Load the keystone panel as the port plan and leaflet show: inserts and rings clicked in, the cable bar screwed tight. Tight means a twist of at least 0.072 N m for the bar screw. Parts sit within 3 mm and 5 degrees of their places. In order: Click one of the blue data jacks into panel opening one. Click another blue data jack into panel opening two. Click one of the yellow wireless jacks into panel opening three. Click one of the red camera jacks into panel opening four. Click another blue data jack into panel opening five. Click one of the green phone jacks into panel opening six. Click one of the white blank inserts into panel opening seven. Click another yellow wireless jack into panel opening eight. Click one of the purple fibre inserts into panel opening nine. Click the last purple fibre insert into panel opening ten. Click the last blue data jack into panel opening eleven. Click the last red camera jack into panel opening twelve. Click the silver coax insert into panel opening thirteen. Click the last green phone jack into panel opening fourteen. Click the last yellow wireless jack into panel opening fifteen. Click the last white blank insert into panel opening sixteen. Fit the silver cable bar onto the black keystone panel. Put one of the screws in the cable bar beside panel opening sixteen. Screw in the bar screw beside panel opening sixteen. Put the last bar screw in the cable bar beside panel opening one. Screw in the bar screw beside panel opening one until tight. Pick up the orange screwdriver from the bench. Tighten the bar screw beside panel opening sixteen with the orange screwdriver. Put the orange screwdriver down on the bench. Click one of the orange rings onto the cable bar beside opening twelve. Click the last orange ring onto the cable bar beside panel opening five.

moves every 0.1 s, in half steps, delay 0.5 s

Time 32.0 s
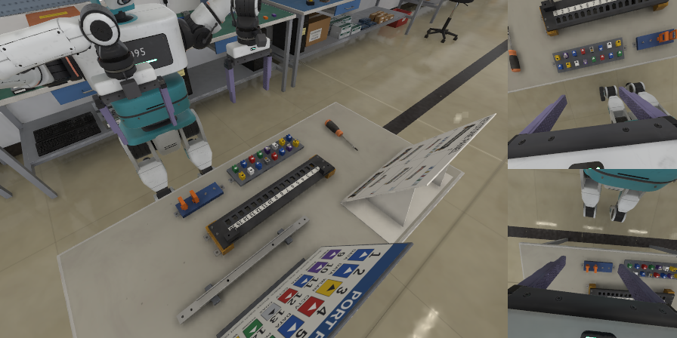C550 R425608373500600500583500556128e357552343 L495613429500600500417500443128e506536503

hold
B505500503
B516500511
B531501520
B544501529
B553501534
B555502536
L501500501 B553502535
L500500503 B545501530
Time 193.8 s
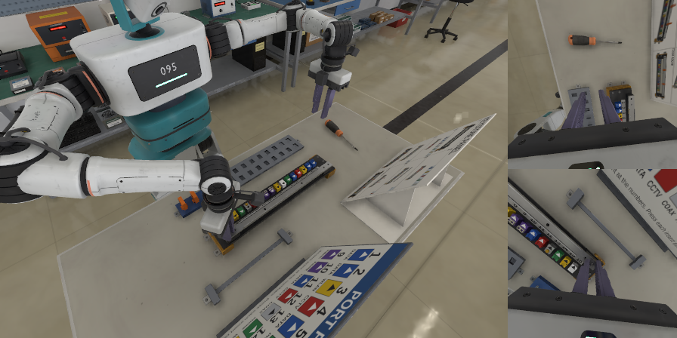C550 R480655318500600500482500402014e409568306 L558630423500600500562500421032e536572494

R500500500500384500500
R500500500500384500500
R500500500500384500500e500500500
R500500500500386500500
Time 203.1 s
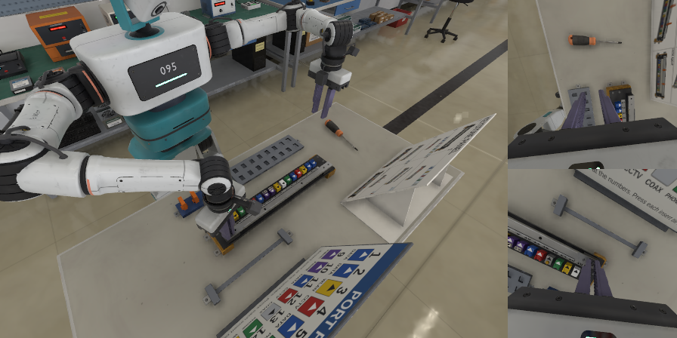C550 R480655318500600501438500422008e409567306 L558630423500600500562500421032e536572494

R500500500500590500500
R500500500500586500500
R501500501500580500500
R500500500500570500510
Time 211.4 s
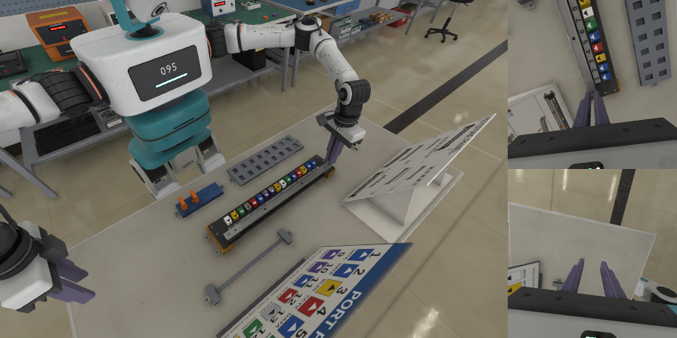C550 R412630278500600500434500576040e344566309 L565652384500600501452499588008e543573455

L500512500
L500514500e500500494
L500512500e500500494
L500506497e500502497
hold
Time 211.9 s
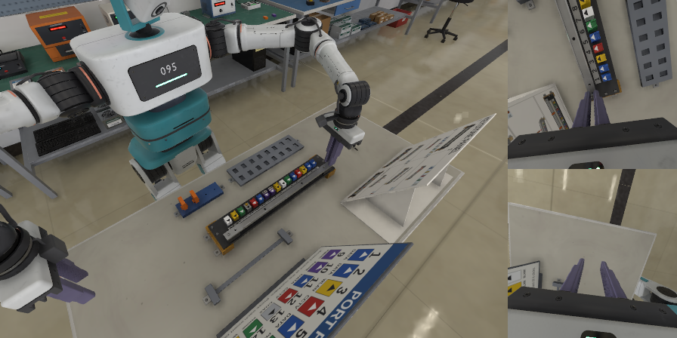C550 R412630278500600500434500576040e344566309 L564653384500600501452499588008e543574455

hold
hold
L501506499500546500500
L501506499499594501500
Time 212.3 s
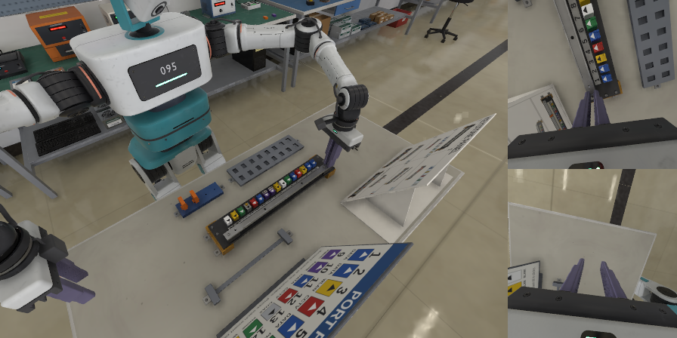C550 R412630278500600500434500575040e344566309 L564655384500600501452499588008e543574454

L500506497499610501500
L500506497500610500500
L500506497500610500500e500500500
L500506497499610501500
L500506497499610501500
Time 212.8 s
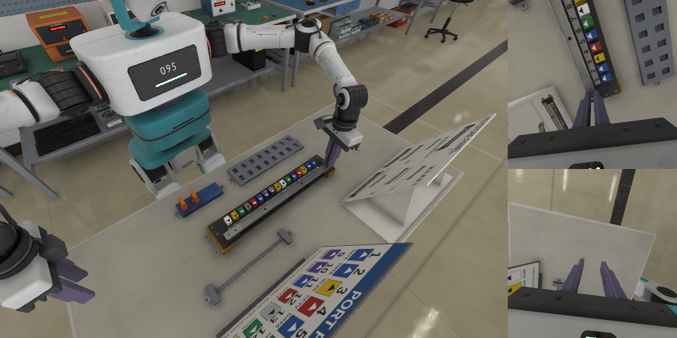C550 R412630278500600500434500575040e344566309 L564655384500600501456499590008e543574454

L500506497499612501500
L500506497499612501500
L500506497499610501500
L500506497499610501500
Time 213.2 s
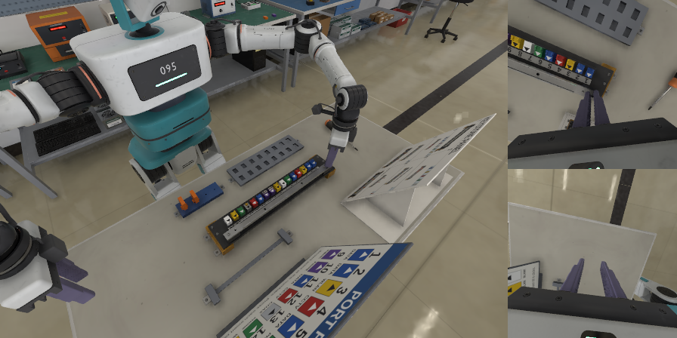C550 R412630278500600500434500576040e344566309 L564655384501600502535498594008e543575454

L500506497500610500500e500500497
L500506497500610500500
L500506497499612501500
L500506497499612501500
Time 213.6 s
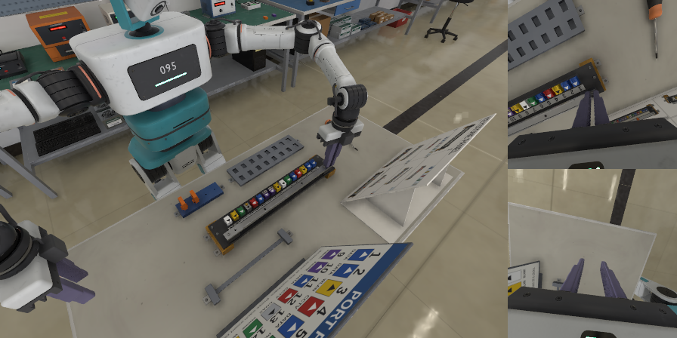C550 R412630278500600500434500576040e344566309 L564655384501600501596499527008e543576455

L500506497500610500500
L500504497500610500500
L500504497500610503500
L500504497500610503500e499500496
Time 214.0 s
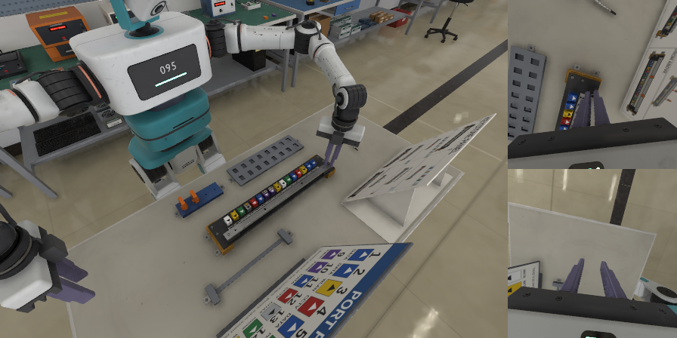C550 R412630278500600500434500576040e344566309 L564655384501600500585500447008e543576455

L500504497500612500500
L500504497499612499500
L500504497499604501510
L500504497499564501506
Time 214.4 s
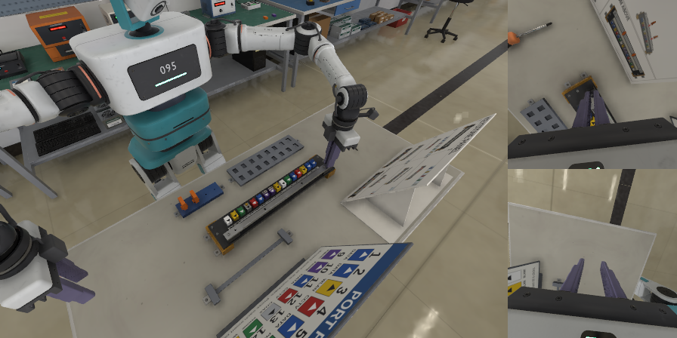C550 R412630278500600500434500576040e344566309 L564655384500600500518500402008e543577456

L500504497500522500500
hold
hold
hold
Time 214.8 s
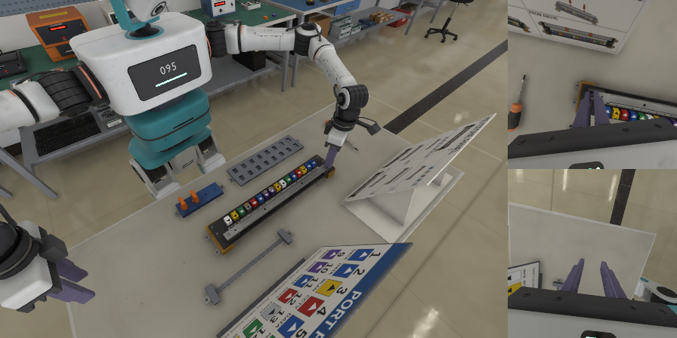C550 R412630278500600500434500576040e344566309 L564655384499600501448500415008e543578455

L500504500500494500500
L500504500500454500500
L500504500500412500500
L500504503500394500500e500494503
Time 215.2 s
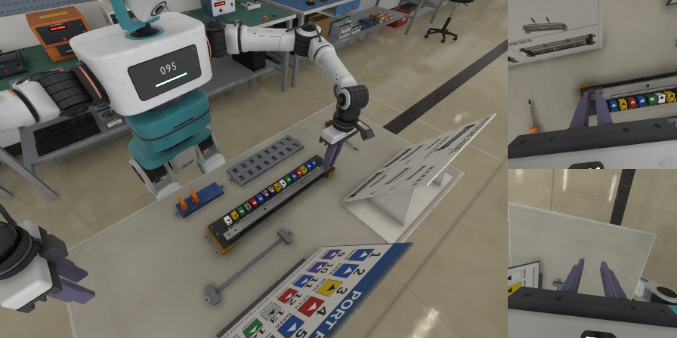C550 R412630278500600500434500576040e344566309 L564655384499600501419500441014e543578455

L500504503500390500500
L500504497499388499500
L501504499500390500500
L500504500500390500500
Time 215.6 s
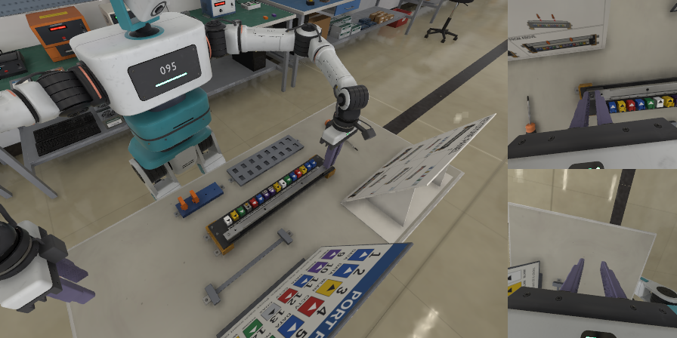C550 R412630278500600500434500576040e344566309 L564655384499600500429500430014e543578455

Re501500501 L501504501500390500500e500494500
L500504500500390500500
L501504501500390500500
L501504499499390499500
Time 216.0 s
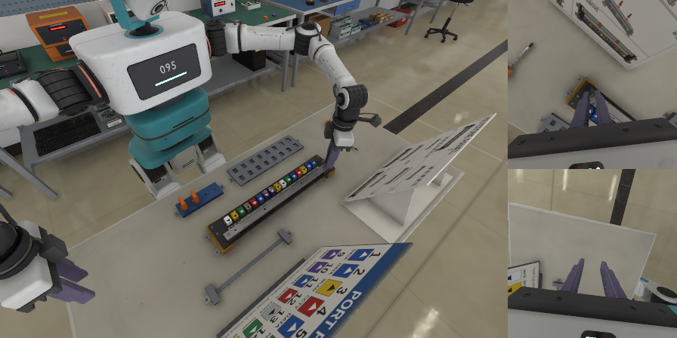C550 R412630278500600500434500576040e344566309 L564655384500600500503500400014e543577455

L500504500500390500500
L500504497500390500500
L500504497500390500500e500496494
Re497504500 L500504497499390499500
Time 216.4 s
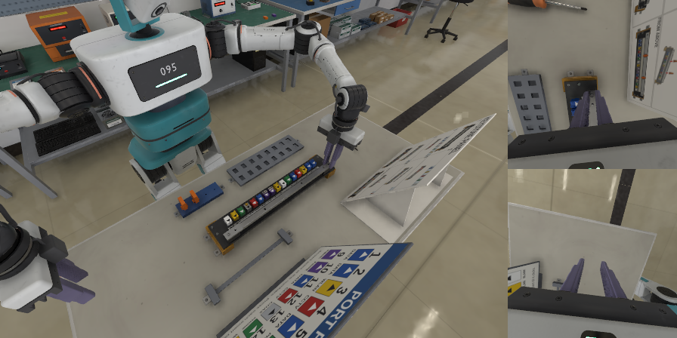C550 R412630278500600500434500576040e344566310 L564655384500600500569500428014e543577455

L501504499500390497500
L503504500501388499500e499496496
L501504499500388500500
L503504500500390497500
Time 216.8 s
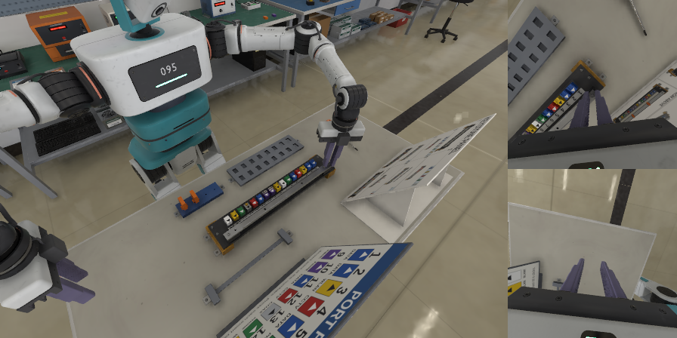C550 R412630278500600500434500576040e344566310 L564655385500600500599500513014e543577455

L506504498500388497500
L510504494499386499500
L515504492499374499500e499494496
L510506496499370499500e499492499
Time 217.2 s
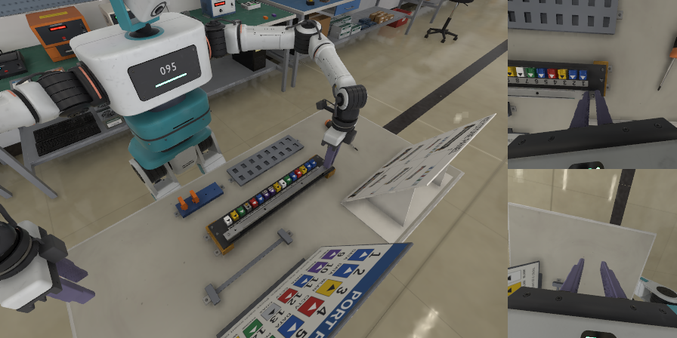C550 R412630278500600500434500576040e344566310 L564655384500600501557499582014e543575455

L504504499500376497500e499492499
L504504502501382499500
L504504502500392500486
L504504502500432500500
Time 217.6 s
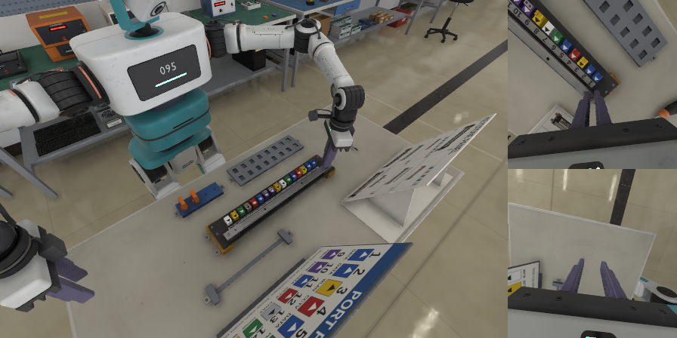C550 R412630278500600500434500576040e344566310 L563655384500600502485498599014e543575455

hold
L500504503501496499500
L500504503501508499500
L500504503500550500500
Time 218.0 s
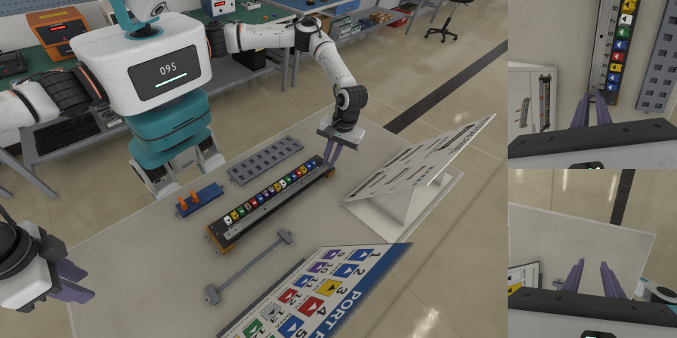C550 R412630278500600500434500576040e344566309 L564655384499600501413499549014e543574454

L500504503501596501500
L503504503501616501500
L503504503500620500500
L504504502500620500500
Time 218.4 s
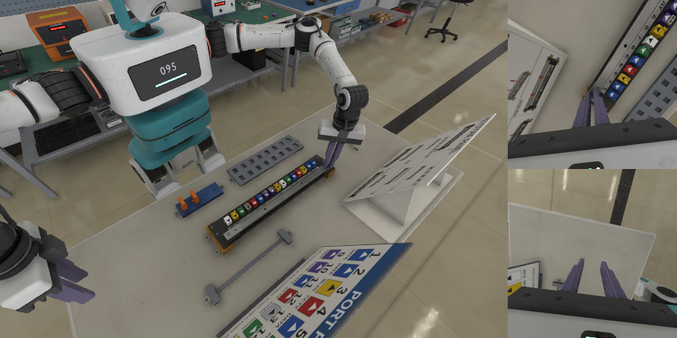C550 R412630278500600500434500576040e344566310 L564655384499600500402499520008e543573454

L504504502500622500500e500500500
L504504499499622499500
L504504499499620499500
L506504498500620500500
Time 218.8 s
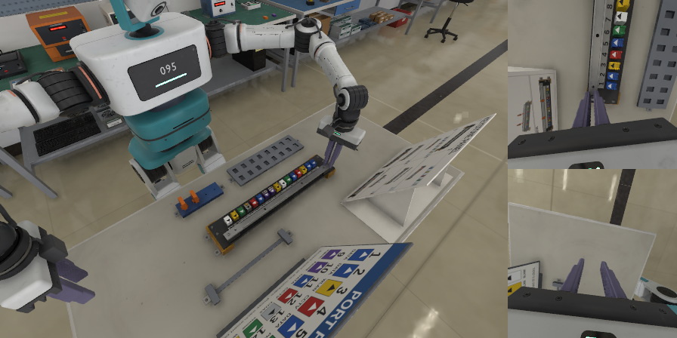C550 R412630278500600500434500576040e344566310 L564655384499600501430499571008e543574454

L504504496500622500500
L504504496499622499500
L503504495499620499500e500498500
L503504495499620499500
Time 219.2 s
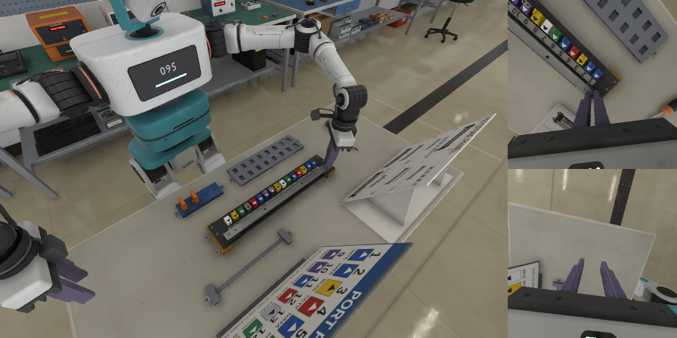C550 R412630278500600500434500576040e344566310 L564655384500600501512499599008e543575455

L502504493499622501500
L500504494499622501500
L500504494499622501500
L499504493499622501500
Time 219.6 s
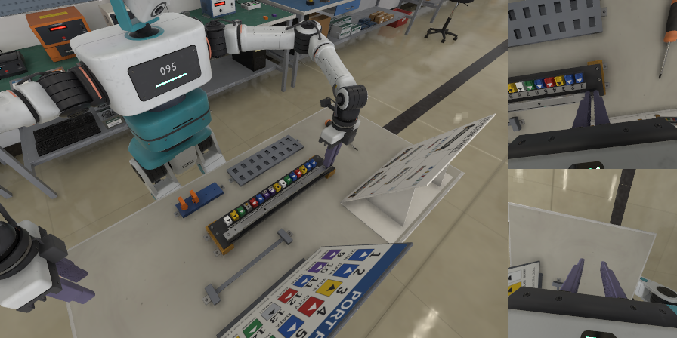C550 R412630278500600500434500576040e344566310 L564655385500600501585499553008e543576455

L498504494499622501500
Re499500501 L498504494499622501500e500498500
L496504496499620501500
L496504496499620501500
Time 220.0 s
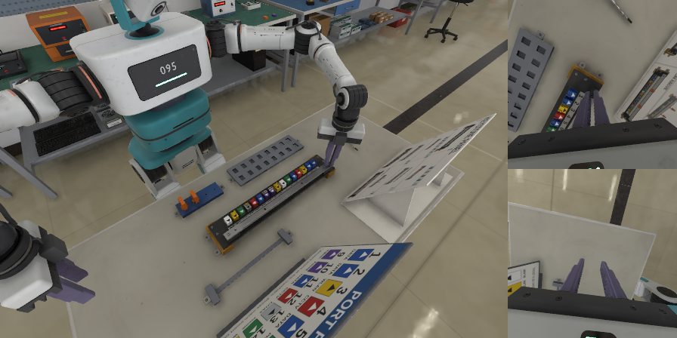C550 R412630278500600500434500576040e344566309 L564655385500600501594500467008e543577455

L496504498499622501500
L496504498501622501500
L496504498501614501510
L497504500501572501506
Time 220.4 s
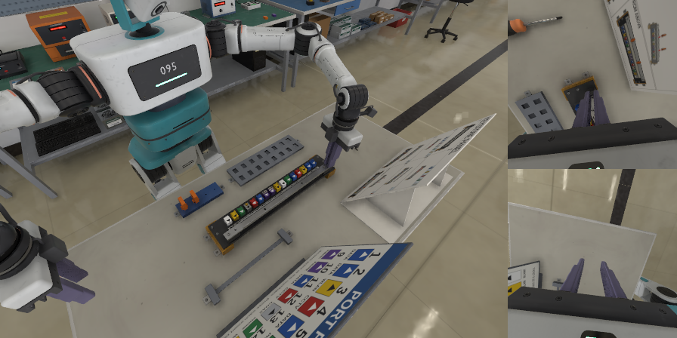C550 R412630278500600500434500576040e344566310 L565655385500600500532500405008e543577455

hold
L497504500500506500500
hold
hold
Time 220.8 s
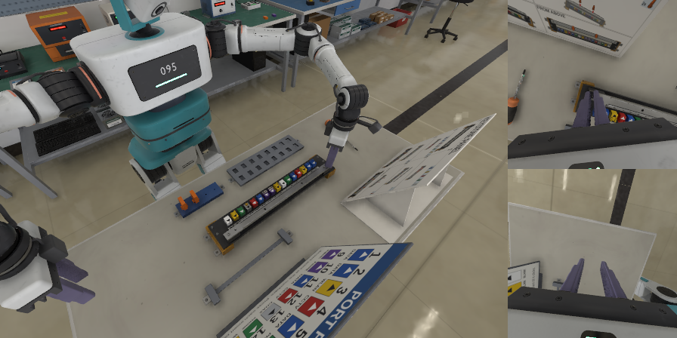C550 R412630278500600500434500576040e344566310 L564655384500600500446500416008e543578455

hold
hold
L499502501501452501500e499492499
L499500501500402500500
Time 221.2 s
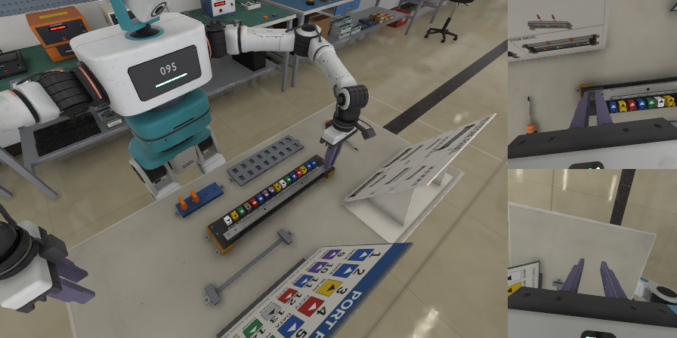C550 R412630278500600500434500576040e344566310 L564655384500600500423500437013e543578455

L500500500500384500500
L500500500500382500500
L504500496499380499500
L500500497500382500500
L500500500500382500500e499490501
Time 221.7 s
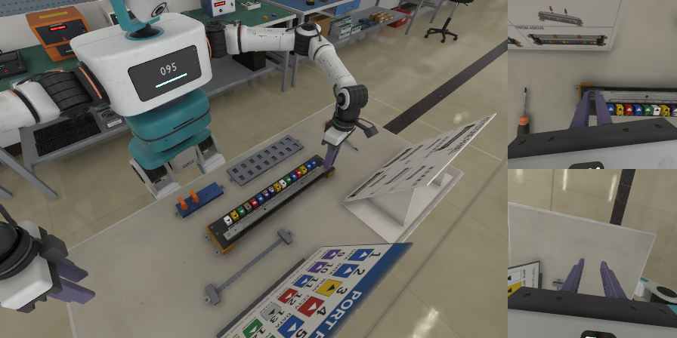C550 R412630278500600500434500576040e344566310 L564655384500600500433500426014e543578455

L501500501499382499500
L500500500500382500500
L500500500500382500500
L500500500500382500500
